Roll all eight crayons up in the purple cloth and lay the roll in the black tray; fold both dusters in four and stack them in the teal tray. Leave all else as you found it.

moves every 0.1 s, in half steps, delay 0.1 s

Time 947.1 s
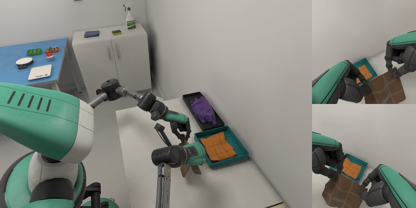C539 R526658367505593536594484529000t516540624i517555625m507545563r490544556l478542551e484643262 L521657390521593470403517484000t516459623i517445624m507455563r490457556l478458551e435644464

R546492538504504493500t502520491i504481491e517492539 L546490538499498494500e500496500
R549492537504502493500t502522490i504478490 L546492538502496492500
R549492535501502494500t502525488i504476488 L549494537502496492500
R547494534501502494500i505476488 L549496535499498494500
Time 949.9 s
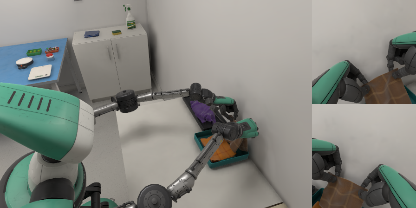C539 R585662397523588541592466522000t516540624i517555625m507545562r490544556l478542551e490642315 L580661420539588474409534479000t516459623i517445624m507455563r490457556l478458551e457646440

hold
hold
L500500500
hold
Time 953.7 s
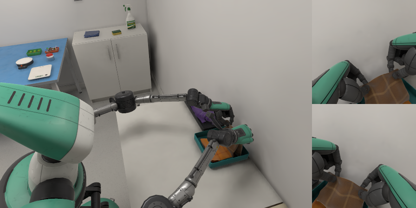C539 R581670397523589540592467522000t516540624i517555625m507545563r490544556l478542551e492647308 L576669420538589474408533479000t516459623i517445624m507455563r490457556l478458551e453650446

R467524492t501513495i502488495 L466522494
R465522492500500502500t501511496i502489496 L465520493500502502500
R463526491t501513495i502488495 L461524493
R463526493500498502500t500511496i501489496 L463524493
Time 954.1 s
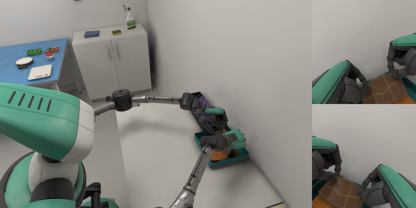C539 R574675395522589540592468522000t516540624i517555625m507545563r490544556l478542551e492650301 L569674418537589474408532479000t516459623i517445624m507455563r490457556l478458551e448653452

R463526493500498502500 L463524491
R465524493 L463522491
R466522494500500502500i502489496 L466520494500502502500
R471520493499500504500 L470520495
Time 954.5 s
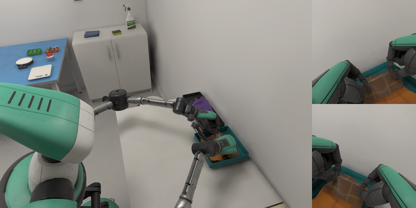C539 R566681394521589540592468523000t516539624i516555625m507545563r490544556l478542551e492653294 L561680417537589474408532479000t516459623i517445624m507455563r490457556l478458551e442656458

R474518496 L475516494
R481514495 L478514497500500502500
R484512498500498502500 L482510498499500504500
R490510500 L488508499e494494507
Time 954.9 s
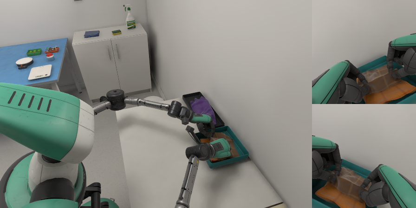C539 R561685393520590540593470523000t516539624i516555625m507545563r490544556l478542551e492656290 L555683415536589473407531480000t516459623i517445624m507455563r490457556l478458551e438658460

R494506499 L494504499
hold
L498500500
hold
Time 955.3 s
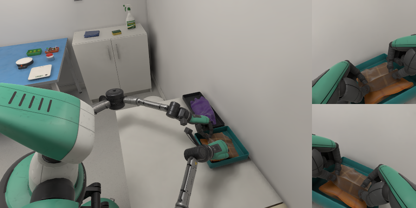C539 R559687392518590540593470524000t516539624i516555625m507545563r490544556l478542551e492657290 L553685415535590473407530479000t516459623i517445624m507455563r490457556l478458551e437657461

hold
L500498500
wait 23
R496498499t501510496i502490496r500499501 L498498500t502478490i504521490m500500501
R494496499t500504498i501496498m500498503r499500503l501499503 L496498499t501488495i502512495m500501504r500501504l500500502
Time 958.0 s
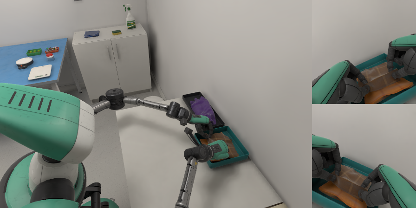C539 R559686392518590540593471524000t516539624i516555625m507545563r490544556l478542551e492657290 L553685415534590473407530479000t516459623i517445624m507455563r490457556l478458551e437657461

R494496499t499497500i499503500m499499508r500496506l501497505 L494498499t499502500i500501500m500503506r501504506l501503505
R494496499t499495501i499505501m499499507r500498508l501498507e500490498 L494498499t499508501i499495501m499501509r500502509l501502507
R494496499t499489501i498510501e500490498 L494496499t499513501i498490501r500501506
R494496501t500491501m500500502r500500504l500500503e500496498 L494496499m500499505l500500504
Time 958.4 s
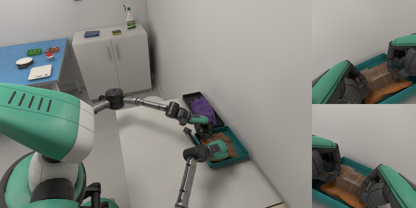C539 R558686392518590540593470524000t515537624i516557625m506544569r490540562l479539556e492656289 L552685415534590473407530479000t516462623i516444625m507457569r490460562l479461556e437657462

R492498500t500495500i499505500m500500502l500500502 L494498499t500505500i500495500m500500502r500500502
R492496498m500500502 L496496499i500499500m500500501
R491492496m500500502r500500501 L492494498t500499500
R487492495m500500502 L486494497
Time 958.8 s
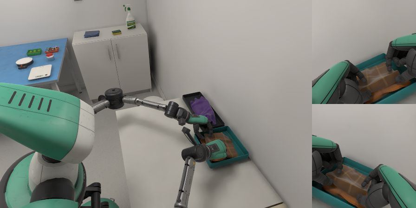C539 R556685392518590540593470524010t515529624i515564625m506544572r490540566l478539560e492656288 L551684415534590473407530479010t515471624i515435625m506457574r490460566l478461560e436657462

R487492495 L486496499
R487492495 L486494499
R485486492 L485486501
R486476488 L486478505
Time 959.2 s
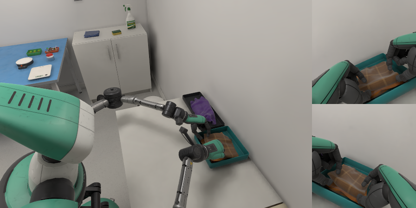C539 R554684391518590540593470524010t515529624i515565625m506544574r490540566l478539560e491655286 L548683414535590473407530479010t515471624i515436625m506456574r490460566l478461560e434657464

R488470489 L486474505
R488472489498500501500t500497500i500503500 L486474507500502500500t500504500i500496500
R496472485494496501500t500494500i500506500 L489474512503506503500t500506500i500494500
R500470482492492500500i500505500 L493470519509508504500
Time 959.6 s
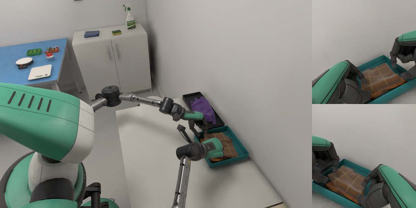C539 R551678388518590539593471524012t515528624i515566625m506544574r490540566l478539560e491653283 L545678416534590473406530481013t515473624i515434625m506456574r490460566l478461560e432655465

R503470478490490500500 L495468521512510503500
R503470478488490497500 L493470521509510504500
R503470480488490497500 L493470521509510504500
R503470480490490500500e498474489 L493470521510510502500
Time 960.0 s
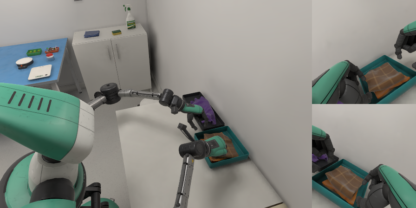C539 R552671383517593533590472533019t515523624i515570625m506544574r490540566l478539560e491649281 L544672421530593477405528489019t515477624i515430625m506456574r490460566l478461560e431651466

R505470481490490500500 L493470521511510505500
R504472483490490500500 L495474519509510504500
R501482488494494501500 L497482512506506501500
hold
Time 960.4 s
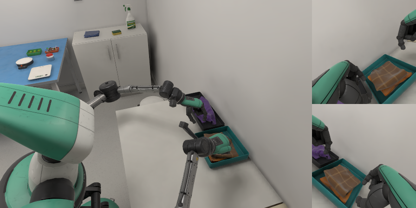C539 R553666379515595527587474541019t515523624i515570625m506544574r490540566l478539560e491644279 L542666425526595482403526498019t515477624i515430625m506456574r490460566l478461560e431648467

R500498500
R500498500
R500500502t500503500i500497500 L500500498500500502500t500498500i499502500
R504508509499500506500t500505500i500495500 L508510492496498507500t500495500i500504500
R508520518499502514500t500505500i500495500 L518520486495498513500i500505500
